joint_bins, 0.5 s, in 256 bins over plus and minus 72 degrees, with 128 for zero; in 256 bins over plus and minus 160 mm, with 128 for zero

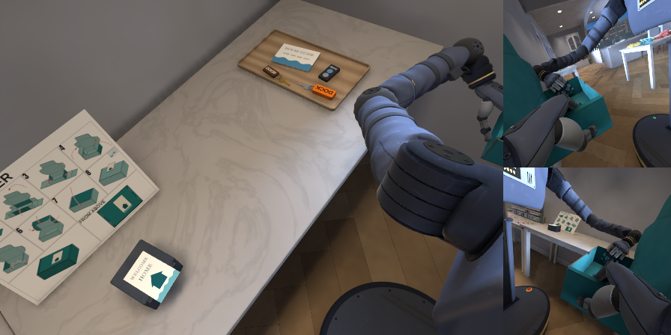R joints 54 25 -49 57 112 -100 -68, 498 -124 100, -48 24 -85, -13 93 34, 3, tips 19 36 124, 18 55 126, 4 52 126, -12 49 121, -27 50 109. L joints 53 30 -54 62 117 -92 -71, 498 124 92, -39 -28 -87, 12 93 -36, 3, tips 22 -41 122, 20 -60 125, 5 -58 124, -12 -59 120, -29 -60 110. Torso joints 686. Base. Camera -210 253 811, 37 40 -84, 58 -80 -13

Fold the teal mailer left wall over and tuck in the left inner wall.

127 130 129 133 128 129 130 0 128 128 128 128 128 128 128 128 128 128 128 128 128 128 128 127 130 128 132 128 129 130 0 128 128 128 128 128 128 128 128 128 128 128 128 128 128 128 128 221 128 128
